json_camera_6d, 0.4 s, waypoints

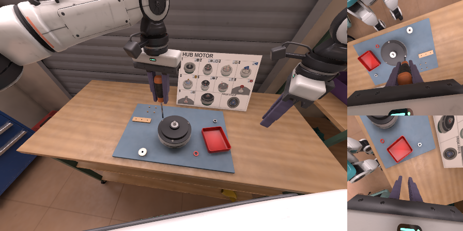R 311 15 385, 0 66 75, 61 -59 52, 22. L -47 -63 431, 0 66 75, -95 -23 19, 29. Base. Head -8 49. Camera 509, 0 -66 -75
{"right": {"position": [0.311, 0.015, 0.385], "rotation": [-0.789, -0.463, 0.404, 0.614, -0.592, 0.522], "gripper": 0.022}, "left": {"position": [-0.047, -0.063, 0.431], "rotation": [-0.297, 0.720, -0.627, -0.955, -0.226, 0.193], "gripper": 0.029}, "base": [0.000, 0.000, 0.000], "head": [-0.143, 0.855]}

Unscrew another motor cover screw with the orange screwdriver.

{"right": {"position": [0.311, 0.015, 0.385], "rotation": [-0.789, -0.463, 0.404, 0.614, -0.592, 0.522], "gripper": 0.022}, "left": {"position": [-0.048, -0.057, 0.442], "rotation": [-0.556, 0.630, -0.542, -0.831, -0.423, 0.360], "gripper": 0.000}, "base": [0.000, 0.000, 0.000], "head": [-0.143, 0.855]}
